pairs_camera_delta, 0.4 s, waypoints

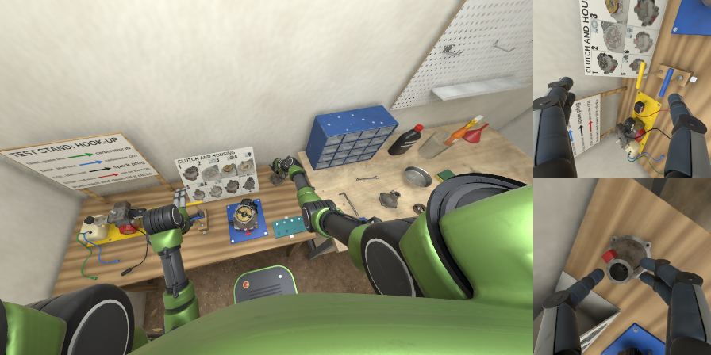R 68 -30 1112, -5 31 95, 77 62 -16, 50, tips 0 -34 145, 12 33 147, -12 33 147. L -328 120 733, -21 -29 94, 18 93 32, 126, tips 0 75 145, 12 -74 147, -12 -74 147. Base. Head -12 58. Camera 1833, 0 -53 -85

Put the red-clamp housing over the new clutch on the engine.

R: position x=+0 y=+3 z=+10 grip=+1 thumb thumb_x=+0 thumb_y=+0 thumb_z=+0 index index_x=+0 index_y=+0 index_z=+0 middle middle_x=+0 middle_y=+0 middle_z=+0 | L: rotation rx=+0.1 ry=+0.0 rz=+0.0 | base forward=+0 left=+0 turn_left=+0.0
